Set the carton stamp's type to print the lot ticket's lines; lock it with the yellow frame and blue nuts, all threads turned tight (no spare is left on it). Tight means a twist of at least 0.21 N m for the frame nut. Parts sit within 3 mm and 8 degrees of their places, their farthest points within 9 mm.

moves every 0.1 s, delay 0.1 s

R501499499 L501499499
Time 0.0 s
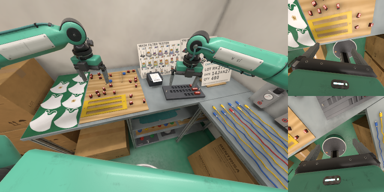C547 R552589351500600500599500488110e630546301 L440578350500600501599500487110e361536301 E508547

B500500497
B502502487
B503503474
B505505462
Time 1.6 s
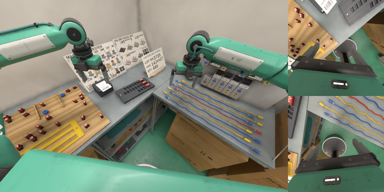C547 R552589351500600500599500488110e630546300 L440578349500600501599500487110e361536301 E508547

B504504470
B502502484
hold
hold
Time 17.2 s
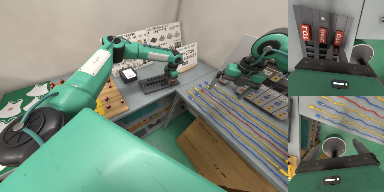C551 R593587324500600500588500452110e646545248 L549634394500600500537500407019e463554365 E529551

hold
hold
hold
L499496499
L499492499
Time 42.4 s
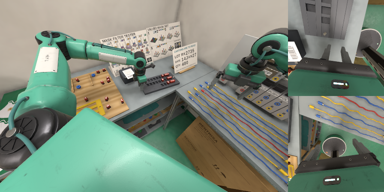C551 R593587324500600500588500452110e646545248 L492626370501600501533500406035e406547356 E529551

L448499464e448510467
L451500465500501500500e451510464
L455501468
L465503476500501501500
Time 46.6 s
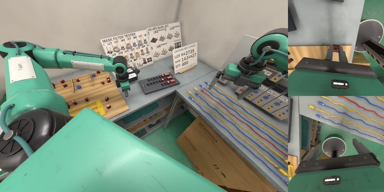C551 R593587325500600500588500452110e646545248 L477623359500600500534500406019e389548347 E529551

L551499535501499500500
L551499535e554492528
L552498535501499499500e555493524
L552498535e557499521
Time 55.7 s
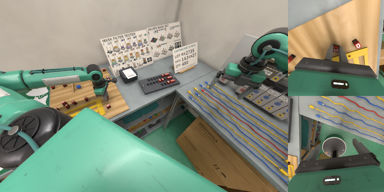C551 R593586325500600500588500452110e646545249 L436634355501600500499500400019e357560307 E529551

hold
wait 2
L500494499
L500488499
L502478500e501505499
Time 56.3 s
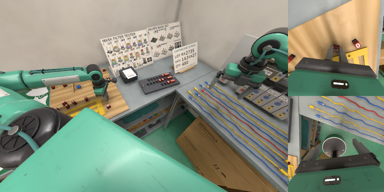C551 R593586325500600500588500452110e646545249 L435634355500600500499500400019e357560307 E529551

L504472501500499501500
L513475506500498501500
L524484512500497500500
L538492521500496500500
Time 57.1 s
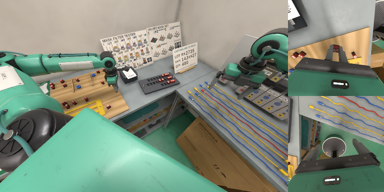C551 R593587325500600500588500452110e646545248 L456623367500600500508500400019e372554330 E529551

L554498530501493499500
L554498531501493499500
L554499530500494500500
L554499530500494500500
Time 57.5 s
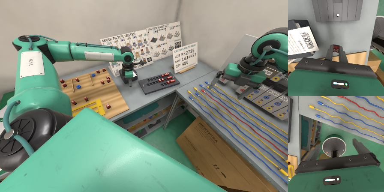C551 R593586324500600500588500452110e646544248 L479623381500600500518500402019e394548349 E529551

L555499531501493500500e560497527
L554499531501493500500e559497522
L554499531501494499500e560500518
L553499530501494499500e560504514
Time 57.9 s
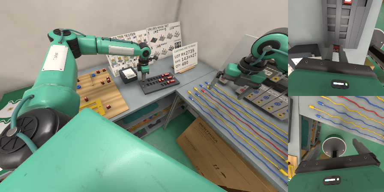C551 R593587324500600500588500452110e646545248 L506623396499600499528499404019e425546363 E529551

L551500529501494500500e561505510
L542500525501495500500
L532502519501496500500
L517508511
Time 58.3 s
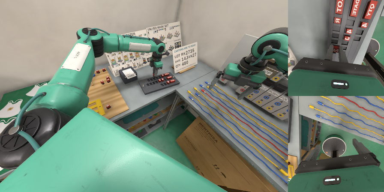C551 R593587324500600500588500452110e646544248 L524623406499600499535500406019e443547365 E529551

L506512505
L500512501
L499508500
L499504499
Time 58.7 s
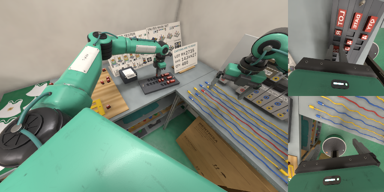C551 R593586324500600500588500452110e646544248 L529627409500600500537500407019e449551366 E529551

hold
hold
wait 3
L498499499
hold
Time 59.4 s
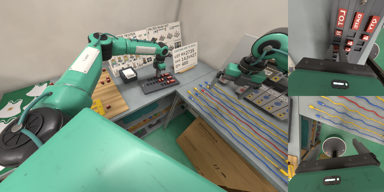C551 R593586324500600500588500452110e646544248 L529629409500600500537500407019e449552366 E529551

hold
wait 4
L500500498
L500502498
L500503499
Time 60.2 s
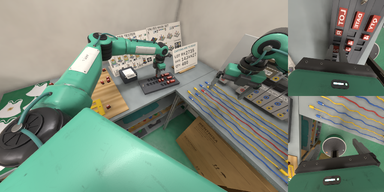C551 R593586324500600500588500452110e646544248 L529629409500600500537500407019e449552366 E529551

L499504499
L499505499
L500505499
L500505499
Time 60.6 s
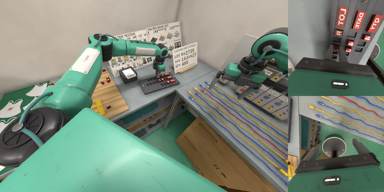C551 R593586324500600500588500452110e646544248 L529631409500600500537500407019e449553366 E529551

L500504499
L499503499
hold
hold
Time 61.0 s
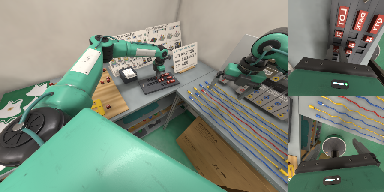C551 R593586324500600500588500452110e646544248 L529633409500600500537500407019e450554366 E529551

L499500499500499500513
hold
L499500499500500500500
hold
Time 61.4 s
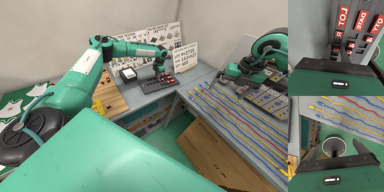C551 R593586324500600500588500452110e646544248 L529633409500600500538500407032e449554366 E529551

L500496499
L500492499
L497486496500498500500e500491500
L491480492500495500500
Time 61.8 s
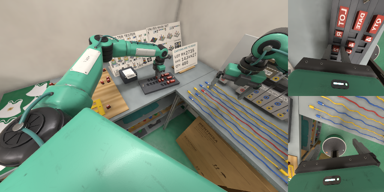C551 R593586324500600500588500452110e646544248 L529632409500600500537500407032e449554366 E529551

L481480484500488500503
L467488473500479500500
L457494465500473500500e452489494
L452498461500470500500
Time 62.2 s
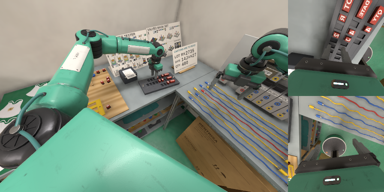C551 R593587324500600500588500452110e646545248 L519626401500600500558500418035e438549365 E529551

L451499459500468500500
L451499458499467501500
L451499458499468501500e451499482
L451499459499468501500e449500478
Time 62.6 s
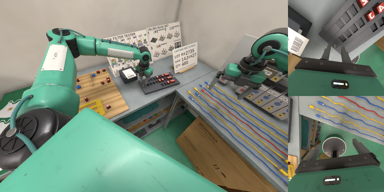C551 R593587324500600500588500452110e646545248 L498625384500600500588500453035e415546360 E529551

L451499459500468500500e449503474
L450500458500468500500e449507470
L450499458499468501500
L450499458499468501500
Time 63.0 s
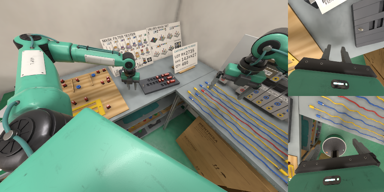C551 R593587324500600500588500452110e646545248 L477626367501600501600499498035e392547348 E529551

L451499459500468501500
L452499459500468501500
L452499460499468501500
L454500461499469500500
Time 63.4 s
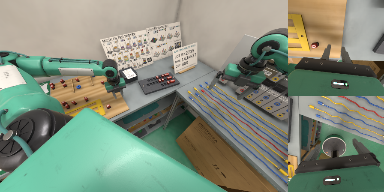C551 R593587324500600500588500452110e646545248 L457626350500600501590500544035e370554329 E529551

L461503466500475500500e470521443
L473508476500483501500e481516460
L486510487500490501500
L495508495
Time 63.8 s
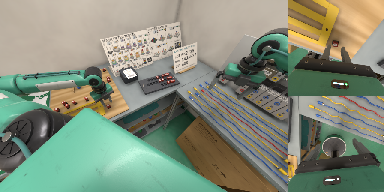C551 R593587325500600500588500452110e647545249 L442629338500600500570499572035e356563304 E529551

L499505498
hold
hold
L500499499500500500500
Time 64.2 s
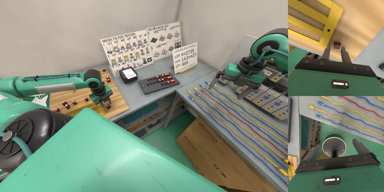C551 R593587325500600500588500452110e646545249 L441630338500600500569500572035e356563303 E529551

hold
L501500500
L502502501
L502505501
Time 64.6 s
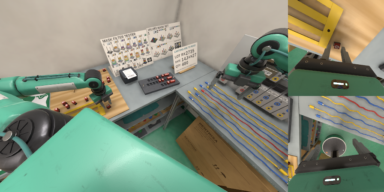C551 R593587325500600500588500452110e646545249 L442631338500600500569500572035e356563303 E529551

L501507501500501500500
L501507500
L500505499
L500503499
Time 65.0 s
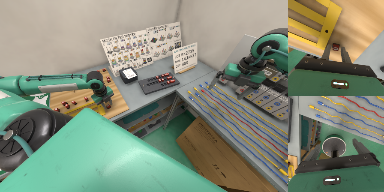C551 R593587325500600500588500452110e646545249 L442634339500600500570500572035e356562305 E529551

hold
hold
L500499499500500500465
hold
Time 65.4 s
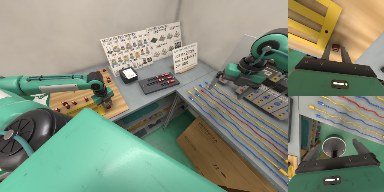C551 R593587325500600500588500452110e646545249 L442635339500600500570500572020e357562305 E529551

hold
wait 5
L501499498
L502499498
hold
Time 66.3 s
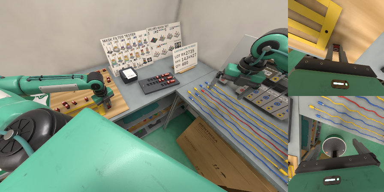C551 R593587325500600500588500452110e646545249 L442635339500600500570500572019e357562306 E529551

hold
L500499499
L500498499
L500494499
L500489499
L501479499
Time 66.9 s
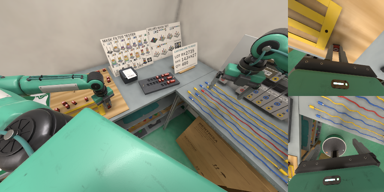C551 R593587325500600500588500452110e646545249 L442634339500600500570500572019e357562306 E529551

L504472501500502500500
L513475505500508500500
L524484511500514500500
L537492519500521500500
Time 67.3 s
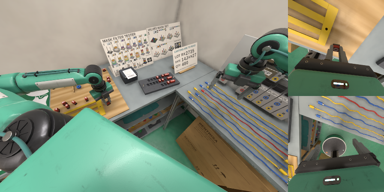C551 R593587325500600500588500452110e646545249 L445624340500600500573500568019e358562308 E529551

L547497525500528500500
L553499527500532500500e549475564
L555499527500533499500e554476558
L555498528501533499500e557479551
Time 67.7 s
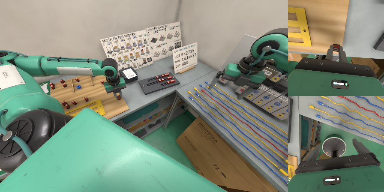C551 R593587325500600500588500452110e646545248 L463622350499600499593501535019e373552332 E529551

L556499528501533499500e558483545
L556499528500533499500e559486539
L555500528500533499500
L555499529500533499500
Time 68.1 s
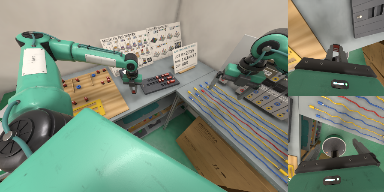C551 R593587324500600500588500452110e646545248 L487623362499600499599501487019e398545351 E529551

L555499529501533499500
L555499529501533499500e558499519
L555500528500533499500e557500515
L554499529500533499500e558505512
